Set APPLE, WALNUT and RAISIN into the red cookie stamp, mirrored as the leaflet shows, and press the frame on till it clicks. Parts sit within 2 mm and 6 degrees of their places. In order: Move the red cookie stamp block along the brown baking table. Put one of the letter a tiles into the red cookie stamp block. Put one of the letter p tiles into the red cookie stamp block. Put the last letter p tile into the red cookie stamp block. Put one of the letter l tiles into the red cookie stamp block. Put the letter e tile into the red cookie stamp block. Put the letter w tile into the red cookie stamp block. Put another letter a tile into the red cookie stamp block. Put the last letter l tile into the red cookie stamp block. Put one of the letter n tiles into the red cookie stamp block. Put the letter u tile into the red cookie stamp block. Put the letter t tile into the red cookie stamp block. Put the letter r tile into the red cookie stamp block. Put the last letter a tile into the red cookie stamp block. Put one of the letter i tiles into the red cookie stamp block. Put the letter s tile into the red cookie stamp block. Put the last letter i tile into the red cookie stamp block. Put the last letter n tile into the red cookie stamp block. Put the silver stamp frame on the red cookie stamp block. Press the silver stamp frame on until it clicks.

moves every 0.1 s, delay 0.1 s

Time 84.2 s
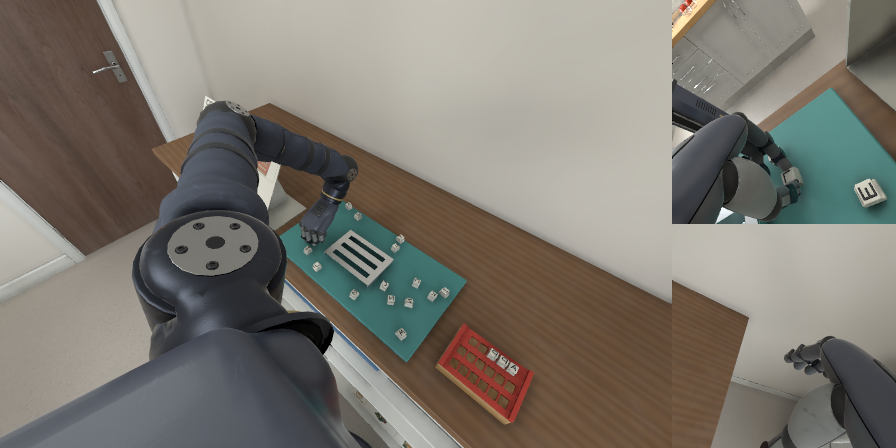C547 R621546250500600500585500552096t515488623i521606624m504606625r487607622l472604602e610530163 L485656385500600501568499573003t515466624i516440624m506456569r490459561l479460555e455561365 E559547

L503481497498500502500t501493498i501506499r500499499
L509485492497501503500t501492497i501507498m500499498l500500499
L520488484t501491497i501508498r499499498l500500498
L530489476t501490497i501510497m500500497r499499498
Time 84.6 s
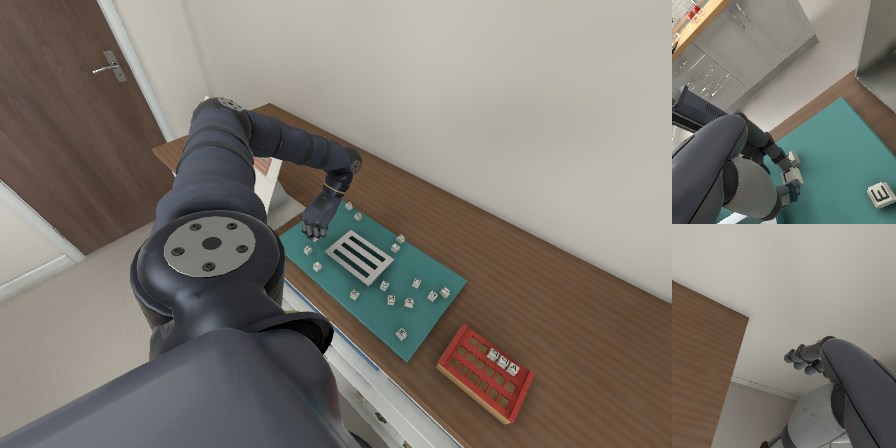C547 R621545250500600500585500552096t515488623i521606624m504606625r487607622l472604602e611530164 L487648383498600498569503573002t515465624i516440625m506456567r490458560l479459554e454559365 E559547

L538490467t501489497i501511497m500500497r500499498l500499498
L543492462r500499498l500499498
L545494460m500499498r500499498e530500506
L546495460
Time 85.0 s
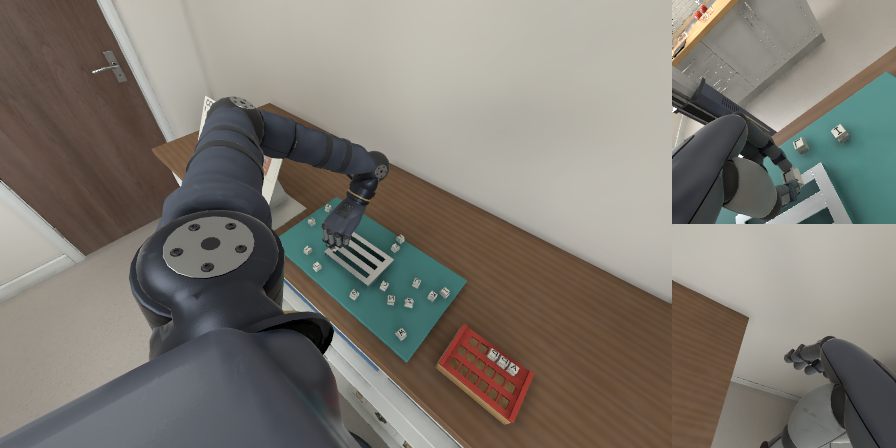C547 R621546250500600500585500552096t515488623i521606624m504606625r487607622l472604602e610530163 L503644370498600498569503572002t515465624i516440625m506456564r490457557l478458552e460560366 E559547

R500500501 L547496461
L546497461499499500500
L546498461499498500500t501488496i502511496
L547499461e545506496
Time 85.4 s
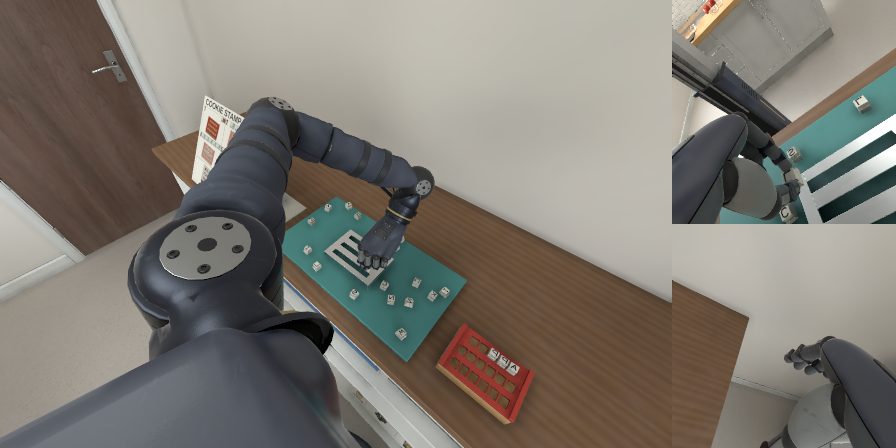C547 R620545250500600500585500552096t515488623i521606624m504606625r487607622l472604602e610530164 L524642352497600497569504573002t515465624i516440625m506455563r490457556l478458551e476561368 E559547

R500500499 L548499461500498499500e547506493
L548499462e547507490
L548500462e546507487
L548501463500499499500e547507483
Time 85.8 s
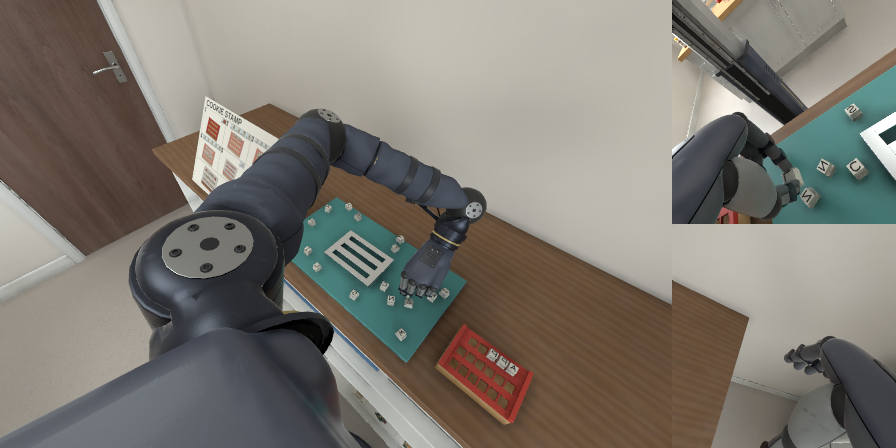C547 R621546250500600500585500552096t515488623i521606624m504606625r487607622l472604602e610530163 L546642335497600497567504574002t515465624i516441625m506455563r490457556l478458551e497565365 E559547

R500499500 L547502463e546508479
L546502463e546508475
L542503467500501500500e541508473
L535504473e535507474
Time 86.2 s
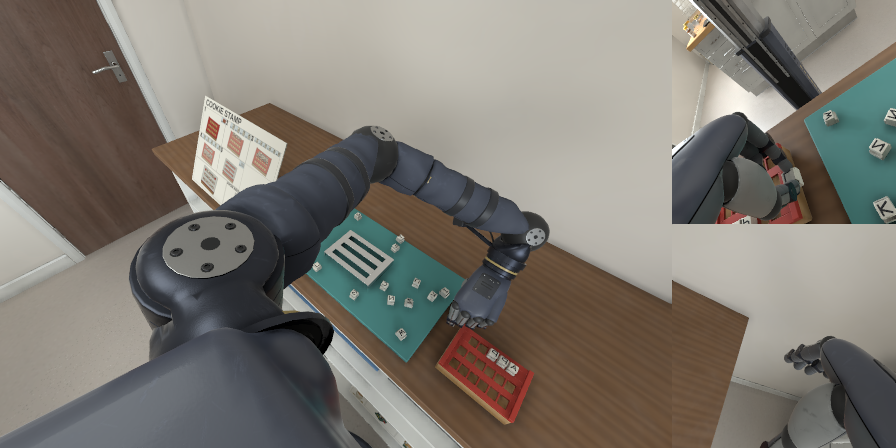C547 R621545250500600500585500552096t515488623i521606624m504606625r487607622l472604602e610530163 L567643318497600497566504575002t515465624i516441625m506455563r490457556l478458551e518568356 E559547

L525504481500501499500e524505480
L515504488e514504487
L507504494500501499500
L502503498
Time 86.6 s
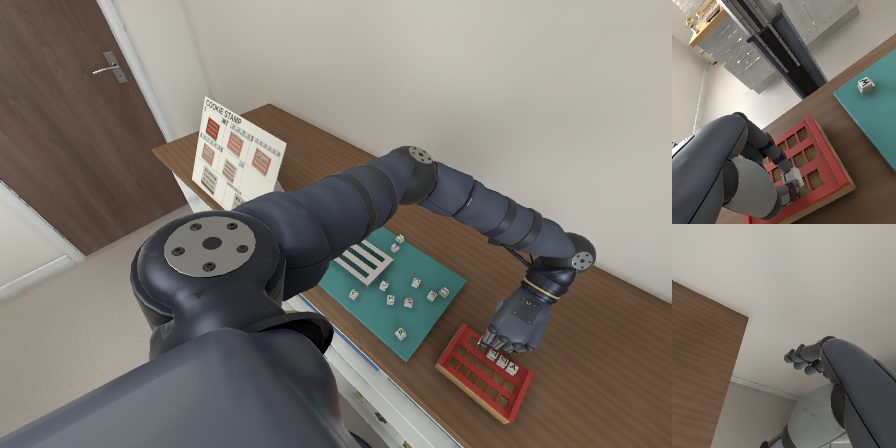C547 R621546250500600500585500552096t515488623i521606624m504606625r487607622l472604602e610530164 L579645309497600497567504574002t515465624i516441625m506455563r490457556l478458551e530571346 E559547

hold
hold
L500500500
hold
L500501500
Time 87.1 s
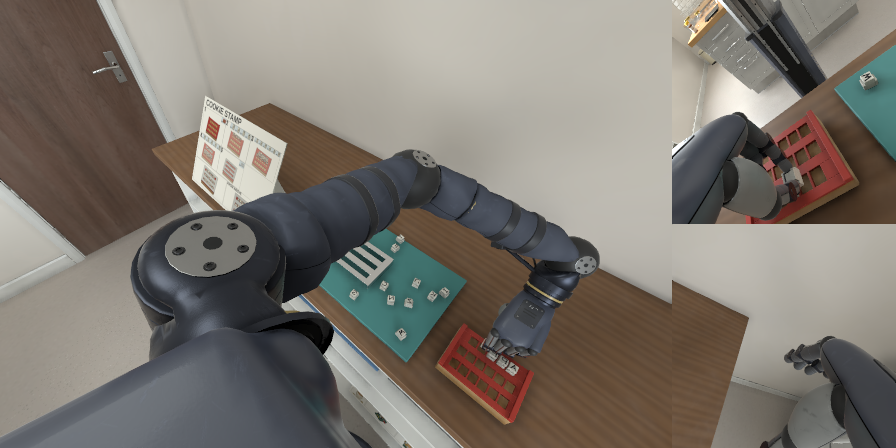C547 R621546250500600500585500552096t515488623i521606624m504606625r487607622l472604602e610530164 L580645308497600497568504574002t515465624i516441625m506455563r490457556l478458551e531571345 E559547

L500504501499499500500
L500508502
L500509501500499500500
L500507500
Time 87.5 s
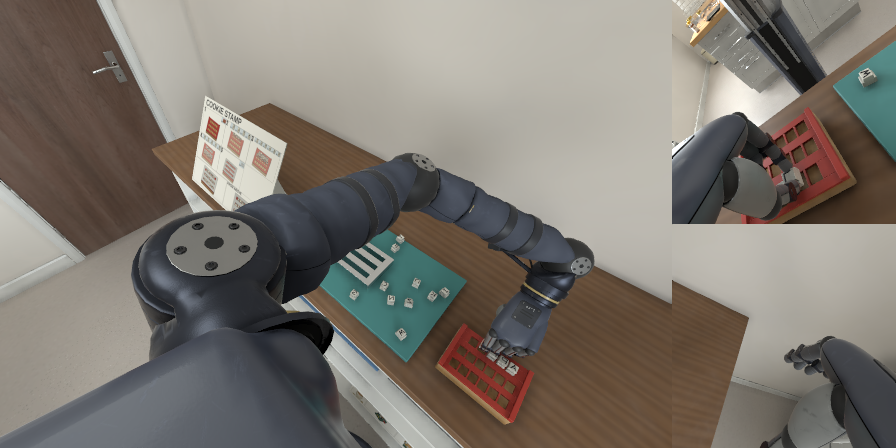C547 R621546250500600500585500552096t515488623i521606624m504606625r487607622l472604602e610530164 L580648309497600497567504574002t515465624i516441625m506455563r490457556l478458551e531572345 E559547

L500506500
L500505500
L500504500
L500503500
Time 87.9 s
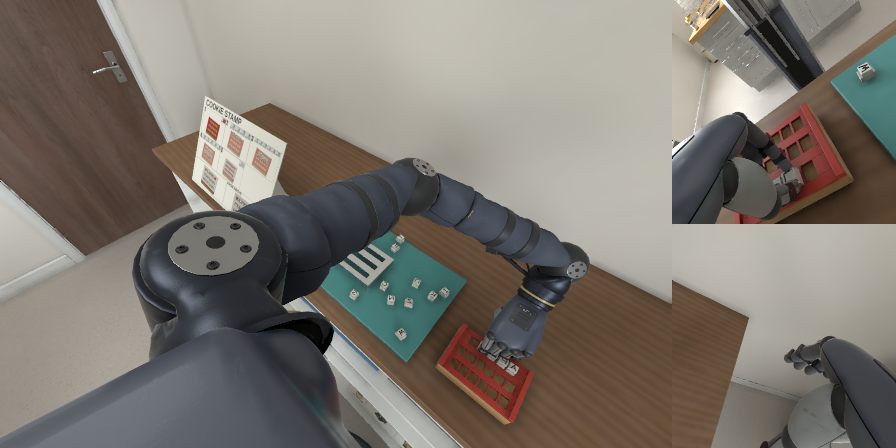C547 R621546250500600500585500552096t515488623i521606624m504606625r487607622l472604602e610530164 L580650309497600497567504575002t515465624i516441625m506455563r490457556l478458551e531574344 E559547

hold
hold
L500500500
hold
Lt501491498i501509497
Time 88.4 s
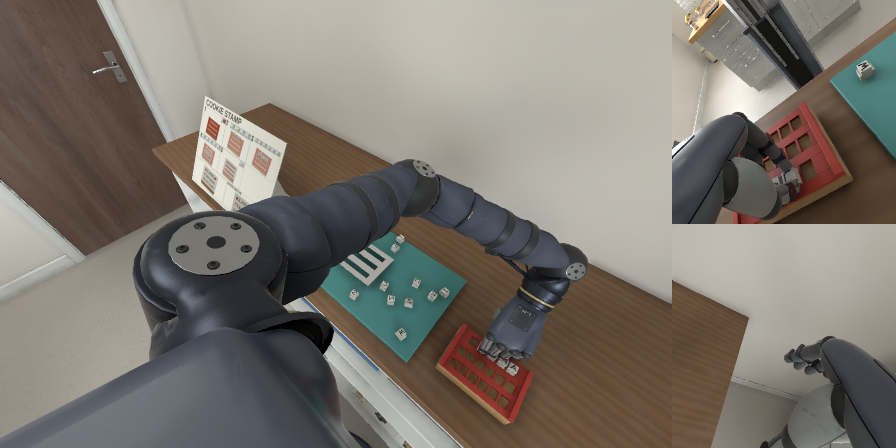C547 R621546250500600500585500552096t515488623i521606624m504606625r487607622l472604602e610530164 L580651309497600497567504575002t515465624i516440625m506455563r490457556l478458551e531575344 E559547

Lt500497499i500503499
Lt500501500i500499500
Lt500502500i500498500
Lt500503500i500497500
hold
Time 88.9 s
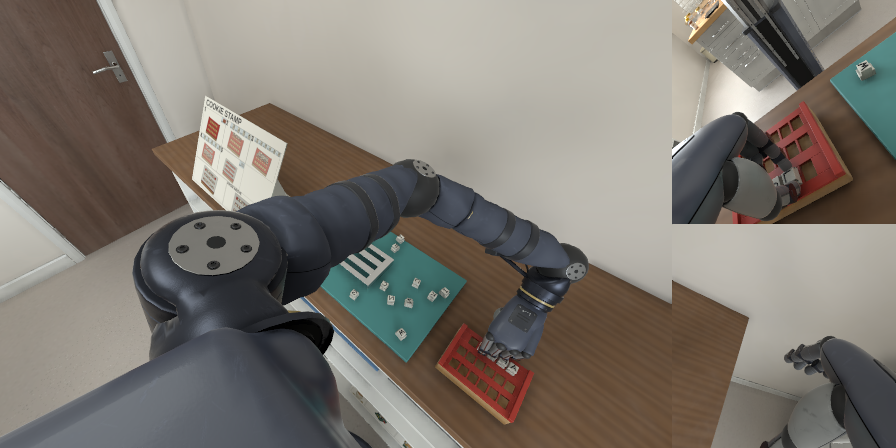C547 R621546250500600500585500552096t515488623i521606624m504606625r487607622l472604602e610530164 L580651309497600497567504574005t515466624i516439625m506455563r490457556l478458551e531575344 E559547

hold
Lt500502500m500502503r500502503l501502502
L500498500t500502500m500501504r500501503l501502503
L500490500502500499500t500502500i499499500m500501508r500502507l500502506
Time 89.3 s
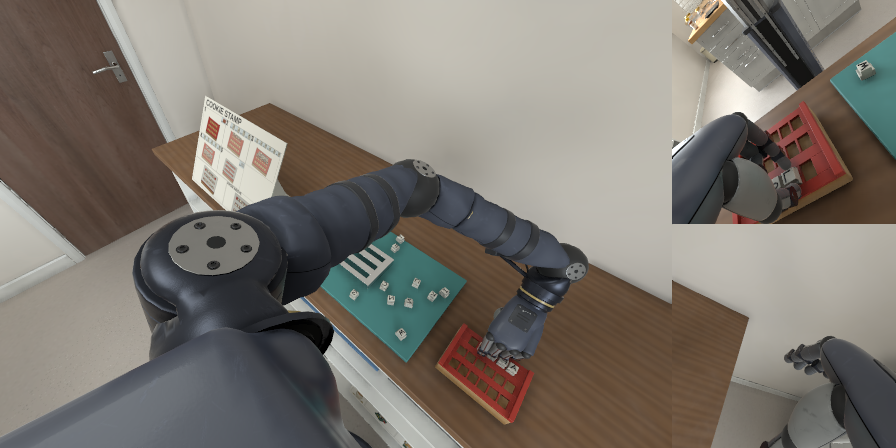C547 R621546250500600500585500552096t515488623i521606624m504606625r487607622l472604602e610530164 L580651309497600497567504574008t515469624i516437625m506456564r490458558l479459552e531575344 E559547

L499482500503499497500m500499505l500501505
L498483500502495498500m500500503r500500504e492487511
L497488502501490500500m500500502r500500502e490490511
L494488506500484500500m500500502r500500502l501500502e483492516
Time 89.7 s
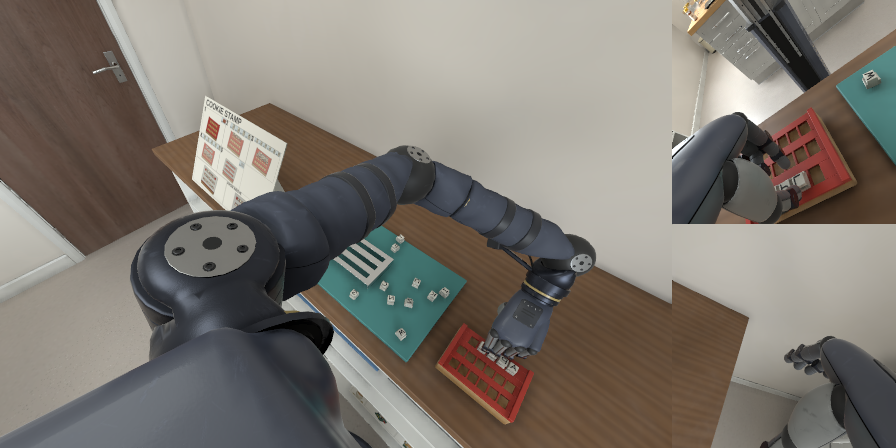C547 R621546250500600500585500552096t515488623i521606624m504606625r487607622l472604602e610530164 L580644309500600500562500578010t515470624i515435625m507456570r490459564l478461558e529570347 E559547

L492486511500478500500m500500502e472491522
L490483516499471500500m500500502e463490526
L487481519499467500500m500500502r500501501e457489527
L485481523500466500500e453487525
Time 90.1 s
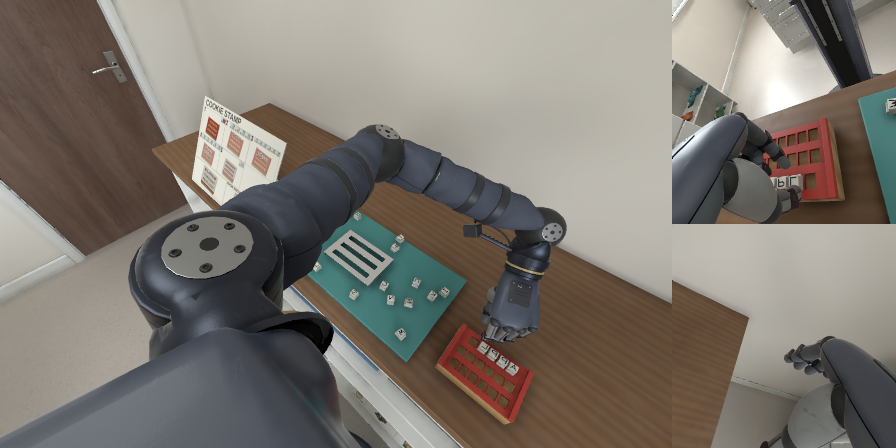C547 R621546250500600500585500552096t515488623i521606624m504606625r487607622l472604602e610530164 L576638315500600500529500596010t515470624i515435625m507457572r490459566l479461559e518566356 E559547

L484483525500465500500m500500502e448488522
L483485527500465500500e446489518
L483486528500465500500e448489513
L482487529499465500500e448489509
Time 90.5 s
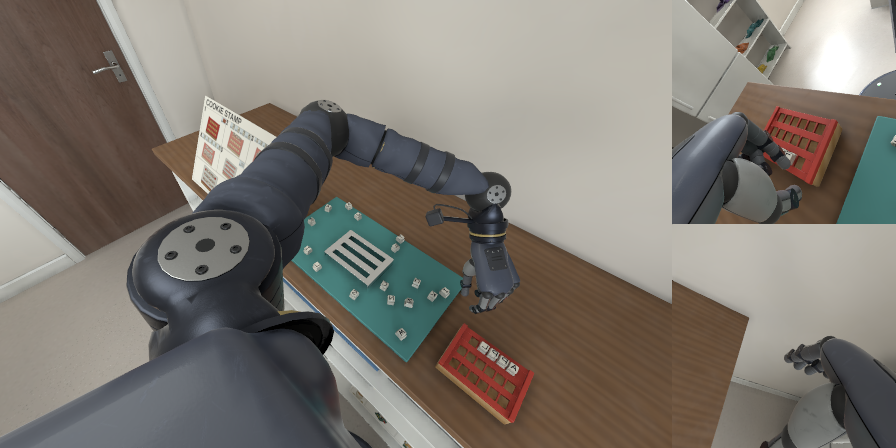C547 R621546250500600500585500552096t515488623i521606624m504606625r487607622l472604602e610530164 L569630326500600501475499597010t515470624i515435625m507457574r490460566l479461560e495561366 E559547

L480488530499466500500e449489505
L479490531500466500500e448489502
L479491532501465500500e450492497
L478492532500465500500e453494495
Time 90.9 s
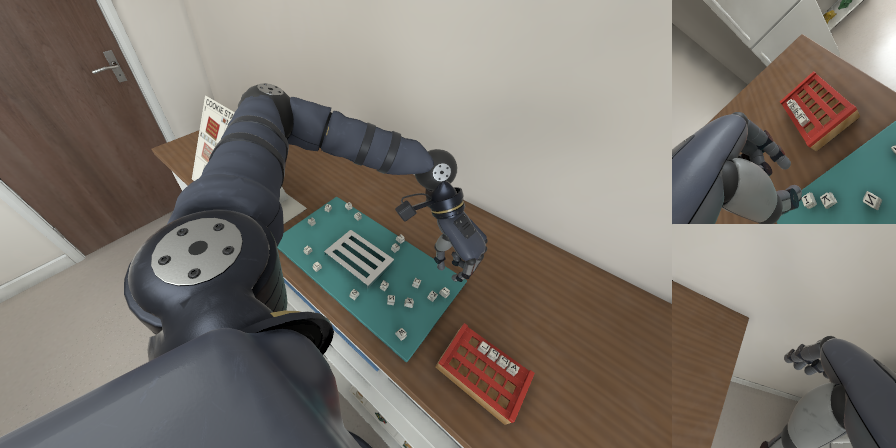C547 R621545250500600500585500552096t515488623i521606624m504606625r487607622l472604602e610529164 L560625340500600500429500570010t515470624i515435625m507457575r490460566l479461560e472555368 E559547

L477493532500465500500
L476496532500465500500
L476497532500465500500
L475498532500465500500
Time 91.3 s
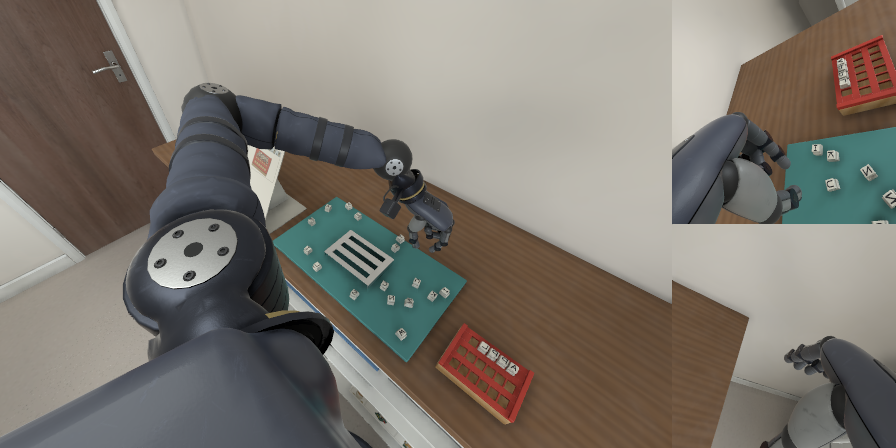C547 R621545250500600500585500552096t515488623i521606624m504606625r487607622l472604602e610530164 L549623354500600500403500524010t515470624i515435625m507457575r490460566l479461560e452554365 E559547

L474499532500465500500
L473501531500465501500
L472503531500465501500
L472504530500465500500
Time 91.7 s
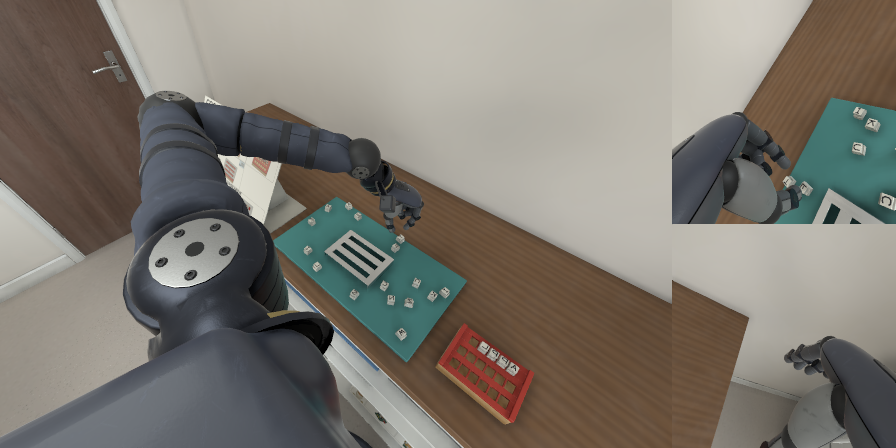C547 R621545250500600500585500552096t515488623i521606624m504606625r487607622l472604602e610530164 L537623368500600500405500470010t515470624i515435625m507457575r490460566l479461560e438554359 E559547

L471505529500465500500
L470506529500465500500
L470508528501465500500
L469510527501465501500
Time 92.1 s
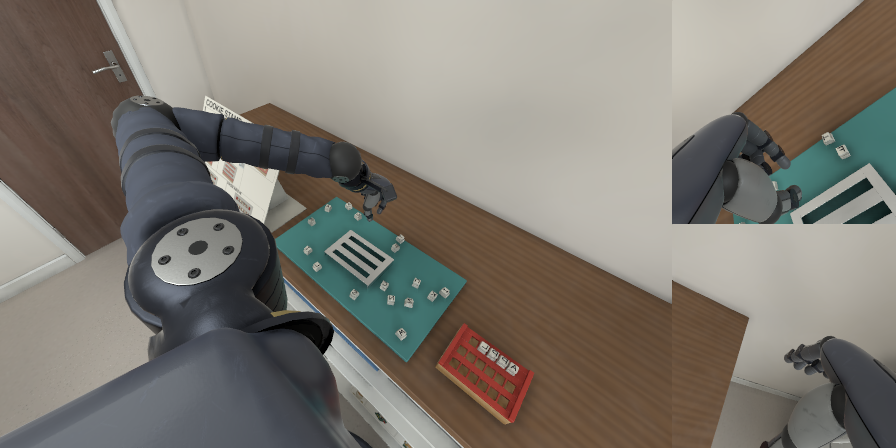C547 R621545250500600500585500552096t515488623i521606624m504606625r487607622l472604602e610530164 L524625381501600500433500425010t515470624i515435625m507457575r490460566l479461560e430554354 E559547

L468512526500465501500
L467514524500465501500
L467515522500465501500
L466517521500465500500
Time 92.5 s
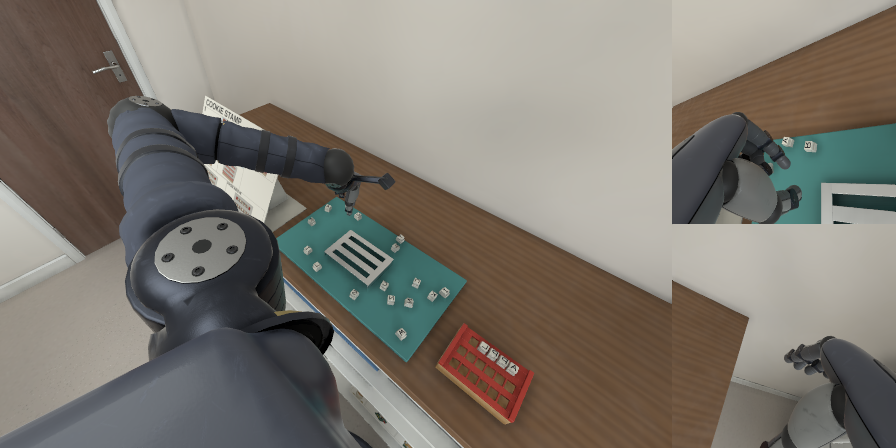C547 R621545250500600500585500552096t515488623i521606624m504606625r487607622l472604602e610530164 L509631392500600500481500402010t515470624i515435625m507457575r490460566l479461560e429554353 E559547

L465519520500465500500
L465521518500465501500
L465523515500465501500
L468523512500469500500
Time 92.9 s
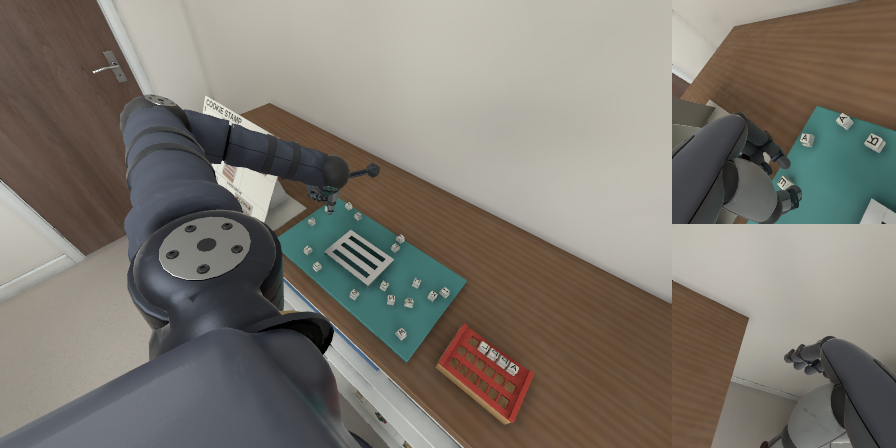C547 R621545250500600500585500552096t515488623i521606624m504606625r487607622l472604602e610530164 L494639401500600500535500406010t515470624i515435625m507457575r490460566l479461560e432555355 E559547

L473521508500475500500
L481517505500482501500
L487513502500488501500
L494508501500494500500
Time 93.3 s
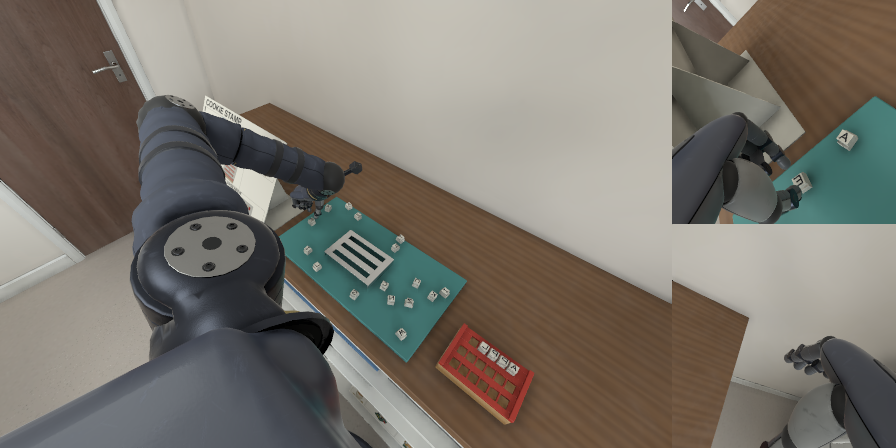C547 R621545250500600500585500552096t515488623i521606624m504606625r487607622l472604602e610530163 L483648404500600500564500424010t515470624i515435625m507457575r490460566l479461560e437556358 E559547

L498504500500498500500
hold
L500500500
L500500500
hold
L500501500
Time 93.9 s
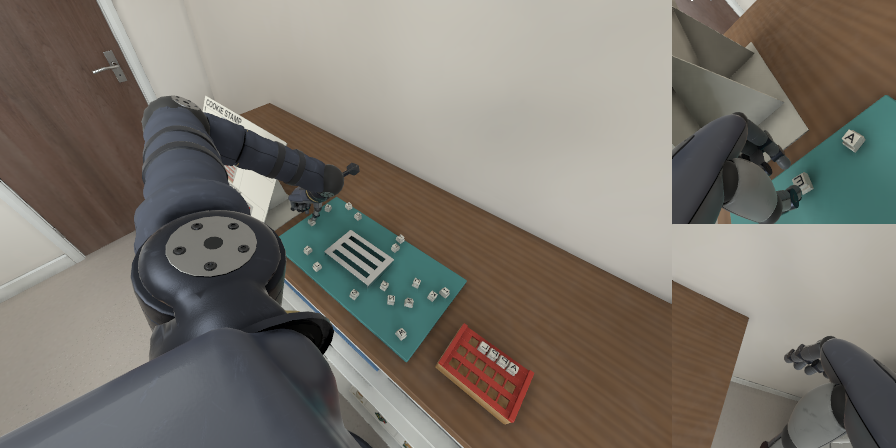C547 R621545250500600500585500552096t515488623i521606624m504606625r487607622l472604602e610530164 L482650404500600500567500426010t515470624i515435625m507457575r490460566l479461560e438556359 E559547

L500505500499501500500
L499510499499502500500
L499511499
L500510500
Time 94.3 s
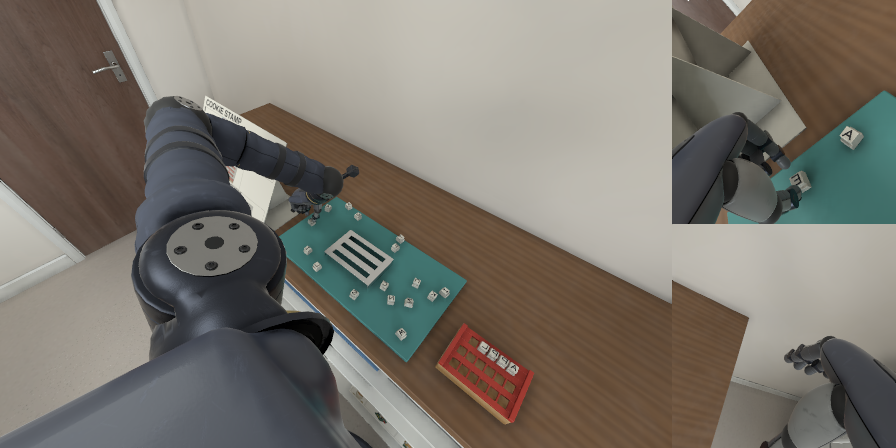C547 R621545250500600500585500552096t515488623i521606624m504606625r487607622l472604602e610530164 L481652404500600499566500425010t515470624i515435625m507457575r490460566l479461560e439557359 E559547

L500508500
L500505500
hold
hold
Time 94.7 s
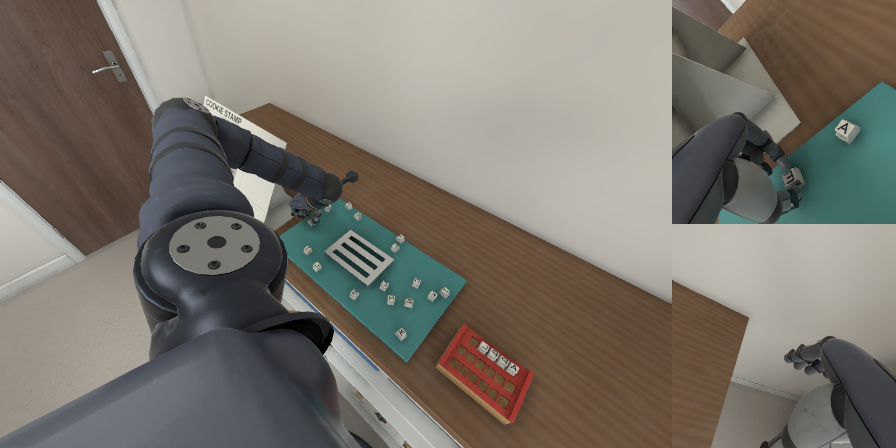C547 R621545250500600500585500552096t515488623i521606624m504606625r487607622l472604602e610530163 L481656404500600499566500425010t515470624i515435625m507457575r490460566l479461560e441557360 E559547

Lt500497500i500503500
Lt500496500i500504500
Li500504500
Lt500501500i500501500
Lt501496499i501505499m499500499r500500499l500500499
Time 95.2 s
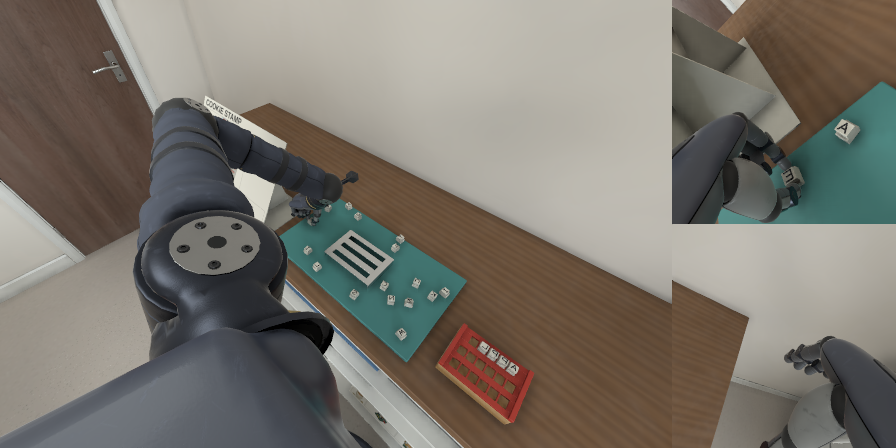C547 R621545250500600500585500552096t515488623i521606624m504606625r487607622l472604602e610530164 L481656404500600499566500425007t515468624i515438626m507457575r490460566l479461560e441557360 E559547

Lt501494498i501507498m500500497r500500497l500500498
Lt501492498i501507498l500500497
Lm500500497r500500497
Lm500500497r500499497l500499498
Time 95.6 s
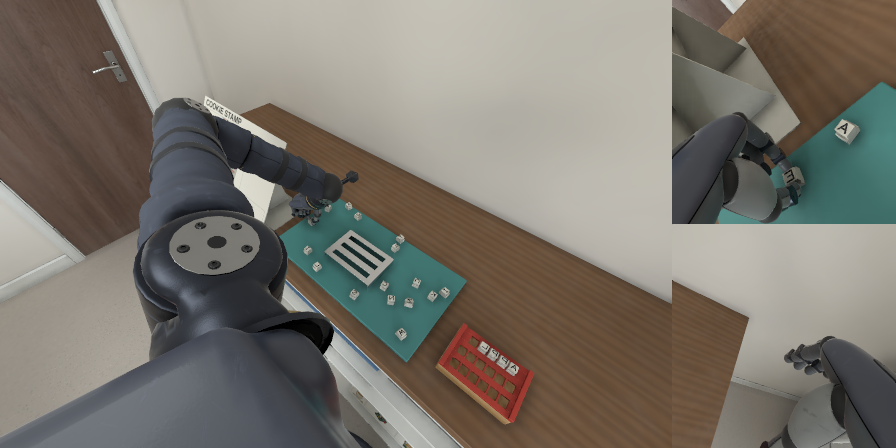C547 R621545250500600500585500552096t515488623i521606624m504606625r487607622l472604602e610530164 L482656404500600499566500425004t515467624i516440625m507457572r490460564l479461557e441557360 E559547

Lm500500497l500499498
Lm500500497
L500500500
L500491500
L500482499501500500500
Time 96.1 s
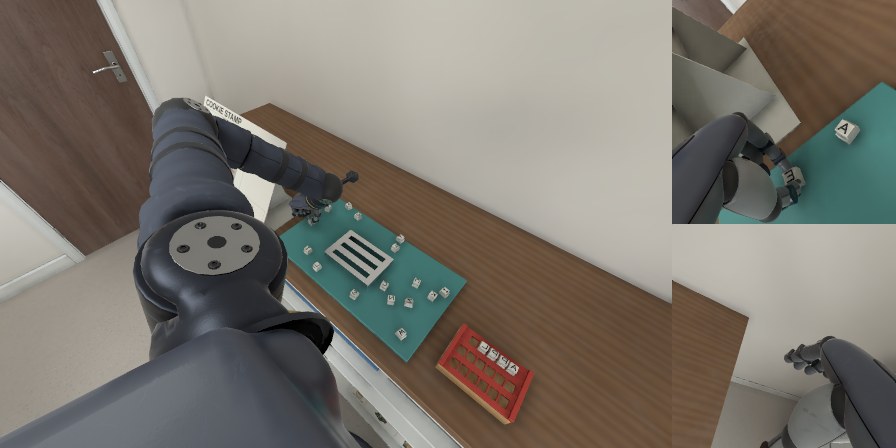C547 R621545250500600500585500552096t515488623i521606624m504606625r487607622l472604602e610530164 L482656404500600499566500425004t515467624i516440625m507456568r490459561l478460555e441557360 E559547

L503481496502501501500t501493498i501506498r500499499
L508484492503504502500t501492498i501507498m500500498r500499498l500499499
L517486484502508502500t500491498i501508498l500499498
L526488475501511501500t501490497i502509497m500500497r500499498
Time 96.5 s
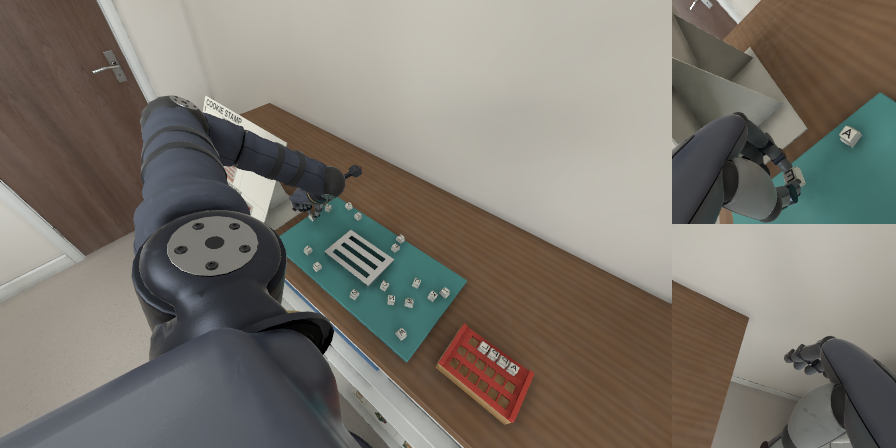C547 R621545250500600500585500552096t515488623i521606624m504606625r487607622l472604602e611530164 L483648403498600502564503423003t515466624i516441625m507456568r490459560l478460555e438556358 E559547

L534490466500515500500t501489497i502511497m500499498r500499498l500499498
L539493460500518500500i502511496m500499498r500499498
L542495458500519500500
L543496458500519500500
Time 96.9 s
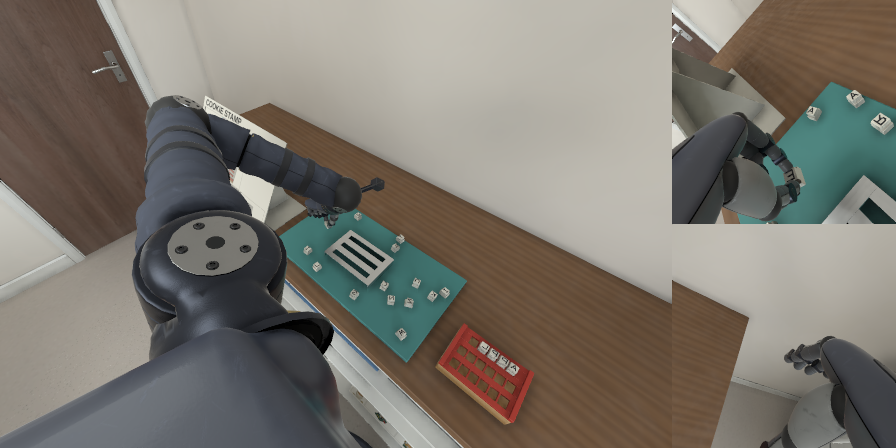C547 R621545250500600500585500552096t515488623i521606624m504606625r487607622l472604602e610530164 L497643388498600504545504411002t515465624i516441625m507455565r490457558l478458552e440557360 E559547

L543497458500519500500t501488496m500500498r499500498l500500499e530505512
L542499458499519500500
L542498458500519500500
R500500500 L541499457500519500500
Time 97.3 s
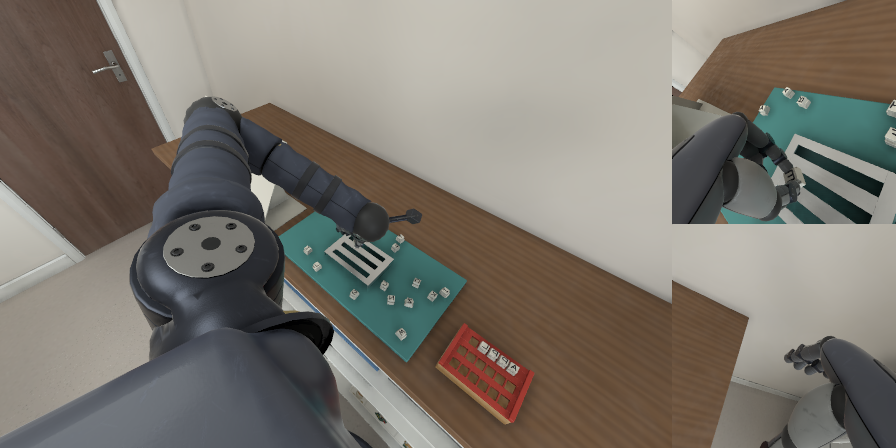C547 R621545250500600500585500552096t515488623i521606624m504606625r487607622l472604602e610530164 L517642370499600504517504402003t515465624i516441625m507455563r490457556l478458551e453559365 E559547

L542500457499519500500
L543500458499519500500e548508504
L543500458500519500500e550508501
L543500458500519500500e550509497
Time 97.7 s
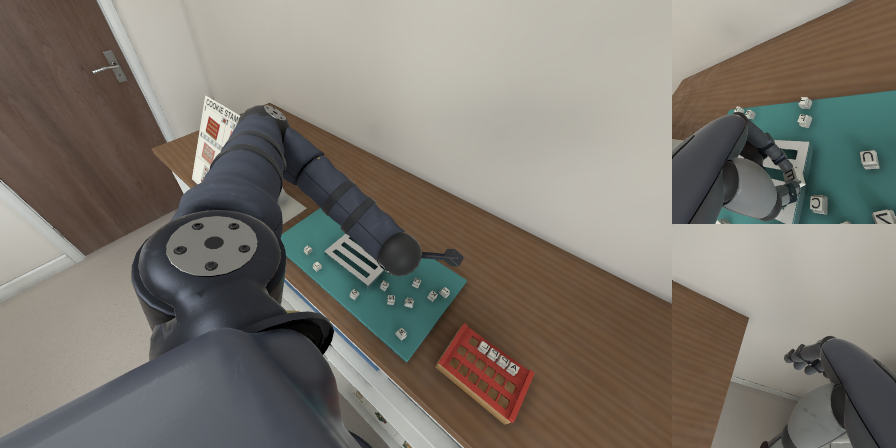C547 R621545250500600500585500552096t515488623i521606624m504606625r487607622l472604602e610530164 L536642351500600504488504401002t515465624i516441625m507455562r490458556l478458551e473564368 E559547

L542501458499518500500e548509494
L542500458500519499500e548506491
L542501458500519499500t502488497r500499500e547507487
L541502459500518500500e544506485
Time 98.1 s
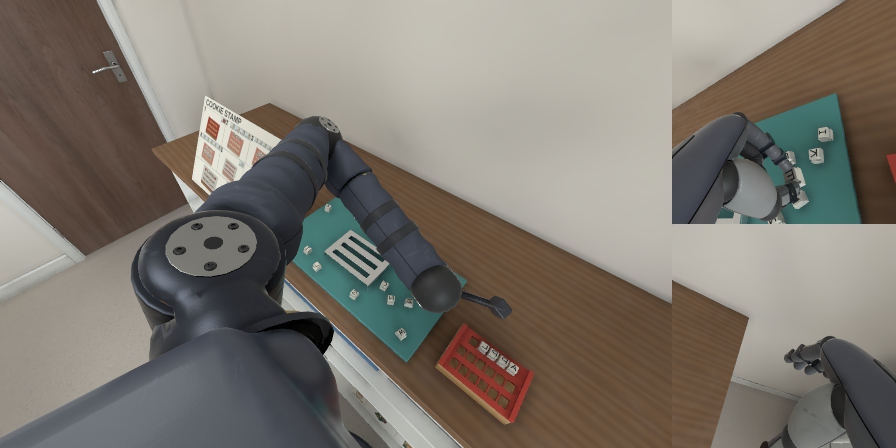C547 R621546250500600500585500552096t515488623i521606624m504606625r487607622l472604602e610530164 L555642332501600504459504409002t515465624i516441625m507455562r490458556l478458551e495568365 E559547

L536503463499516500500e537505485
L530504470499514499500e529503486
L522504479500510499500
L513504486500507500500
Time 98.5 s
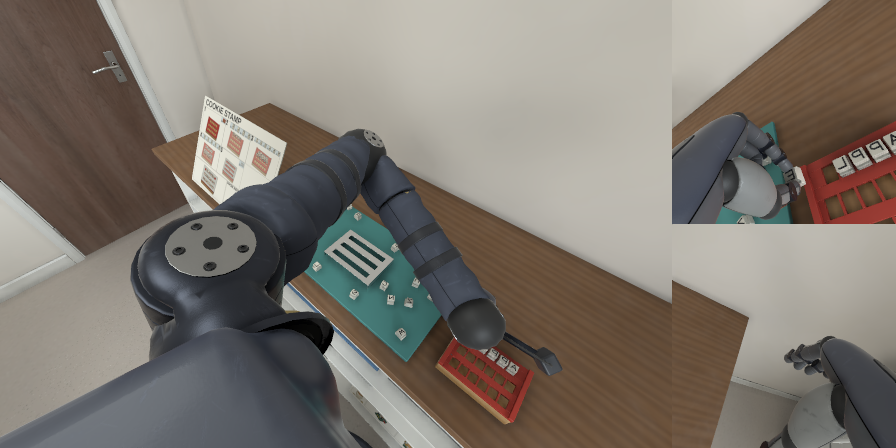C547 R621546250500600500585500552096t515488623i521606624m504606625r487607622l472604602e610530164 L571643316502600503438504422002t515465624i516441625m507455562r490457556l478458551e512570358 E559547

R499500500 L506504492
L502503498
L501501500
L500500500
